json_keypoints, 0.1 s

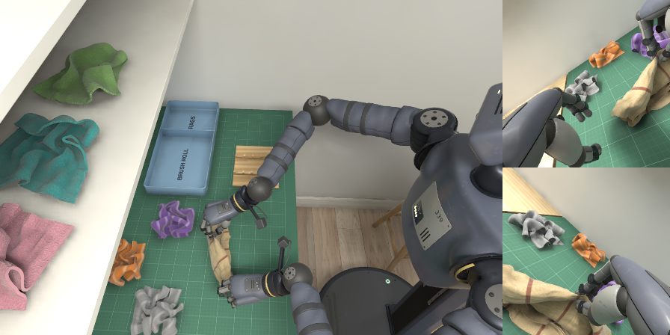R 659 -82 850, 29 13 -95, 90 30 31, 0, tips 15 36 124, 24 48 125, 6 48 125, -10 42 57, -22 42 52. L 569 94 852, 27 -6 -96, -96 -9 -26, 43, tips 15 -18 125, 24 -76 125, 6 -76 125, -10 -40 66, -22 -39 60. Base. Camera 513 447 1840, 3 -63 -78, -100 -4 0
{"right": {"points": [624.4, -97.1, 964.3, 650.0, -84.5, 847.3, 668.0, -78.6, 853.6], "thumb": [15.2, 35.7, 124.1], "index": [23.8, 47.6, 124.8], "middle": [6.1, 48.0, 124.8], "ring": [-10.1, 42.1, 57.3], "little": [-22.0, 41.6, 52.3]}, "left": {"points": [536.7, 101.7, 967.5, 538.3, 91.4, 843.8, 599.0, 96.9, 860.3], "thumb": [15.0, -17.7, 124.5], "index": [23.6, -75.9, 125.3], "middle": [6.3, -76.0, 125.3], "ring": [-9.8, -40.0, 65.7], "little": [-21.6, -39.4, 59.7]}, "base": [0.0, 0.0, 0.000]}

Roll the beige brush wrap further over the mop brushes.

{"right": {"points": [631.5, -93.8, 962.0, 654.1, -83.1, 844.2, 672.3, -77.2, 850.0], "thumb": [16.1, 41.8, 122.6], "index": [22.4, 43.4, 123.8], "middle": [5.7, 46.6, 123.8], "ring": [-10.1, 42.2, 57.0], "little": [-21.7, 41.6, 52.4]}, "left": {"points": [536.7, 101.7, 967.4, 538.2, 91.5, 843.8, 599.0, 96.9, 860.2], "thumb": [15.1, -18.1, 124.5], "index": [23.6, -76.1, 125.3], "ring": [-9.9, -40.0, 65.9], "little": [-21.4, -39.4, 59.7]}}
